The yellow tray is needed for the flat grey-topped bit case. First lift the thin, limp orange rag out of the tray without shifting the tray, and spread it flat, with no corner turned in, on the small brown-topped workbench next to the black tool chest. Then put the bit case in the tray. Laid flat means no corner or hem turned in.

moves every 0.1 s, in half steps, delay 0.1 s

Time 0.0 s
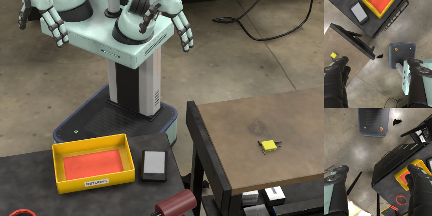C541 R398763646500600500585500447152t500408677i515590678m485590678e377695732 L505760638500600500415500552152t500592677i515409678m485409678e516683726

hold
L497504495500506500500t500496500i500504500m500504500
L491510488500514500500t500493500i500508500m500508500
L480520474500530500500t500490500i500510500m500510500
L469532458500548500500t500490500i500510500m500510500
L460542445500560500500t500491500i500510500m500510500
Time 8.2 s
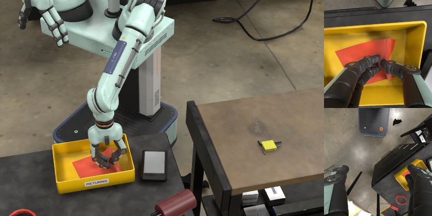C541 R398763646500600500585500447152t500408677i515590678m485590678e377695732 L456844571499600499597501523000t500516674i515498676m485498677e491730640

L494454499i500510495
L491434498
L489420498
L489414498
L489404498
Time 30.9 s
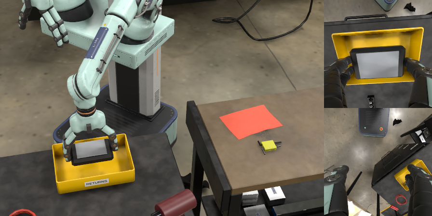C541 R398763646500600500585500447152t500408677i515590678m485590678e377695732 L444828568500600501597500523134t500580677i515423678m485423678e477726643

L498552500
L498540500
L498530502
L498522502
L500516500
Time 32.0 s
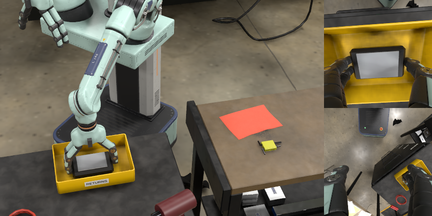C541 R398763646500600500585500447152t500408677i515590678m485590678e377695732 L443843567500600501597500523134t500580677i515423678m485423678e476733639

Lt500493501i500506501m500506501
Lt500501500i500499500m500499500
L500498502
Li500499500m500499500
Lt500500501
Lt500502500i500497500m500497500
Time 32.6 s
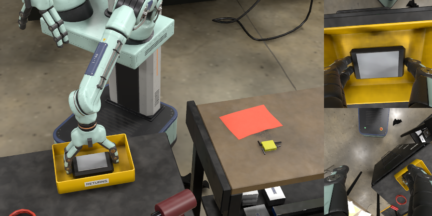C541 R398763646500600500585500447152t500408677i515590678m485590678e377695732 L443843568500600501597500523139t500582677i515421678m485421678e476733639

Lt500506500i500493500m500493500
Lt500508499i500491500m500491500
Lt500505500i500494500
Li500498500
hold
L500498500
L500486500
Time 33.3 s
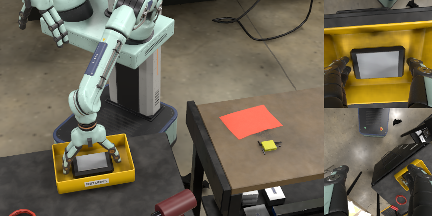C541 R398763646500600500585500447152t500408677i515590678m485590678e377695732 L443843568500600501597500523152t500590677i515411678m485411678e476733639

L500472500
L500450500
L500432500
L498410500
L498400502
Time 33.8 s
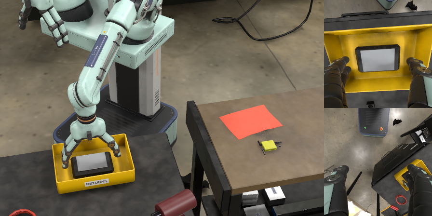C541 R398763646500600500585500447152t500408677i515590678m485590678e377695732 L443833567500600500597500523152t500590677i515412678m485411678e476728642

L500398500
L500408500
L500434498
L500460500
L500482500
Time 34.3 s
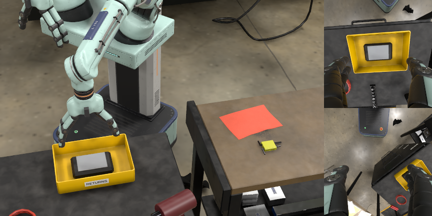C541 R398763646500600500585500447152t500408677i515590678m485590678e377695732 L443809567500600500597500523152t500590677i515412678m485411678e477720647

L500494500500502500500
L500500500
hold
hold
hold
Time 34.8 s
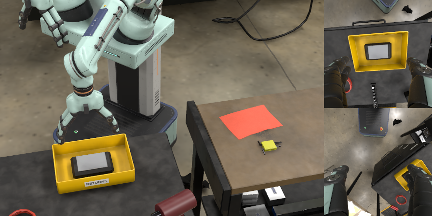C541 R398763646500600500585500447152t500408677i515590678m485590678e377695732 L443807567500600501598500522152t500590677i515412678m485411678e477719648

hold
hold
hold
hold
hold
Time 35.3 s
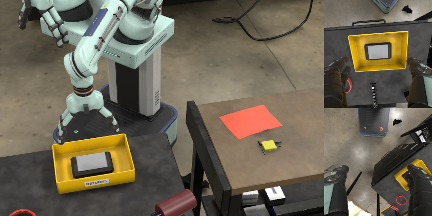C541 R398763646500600500585500447152t500408677i515590678m485590678e377695732 L443807567500600501598500522152t500590677i515412678m485411678e477719647

done
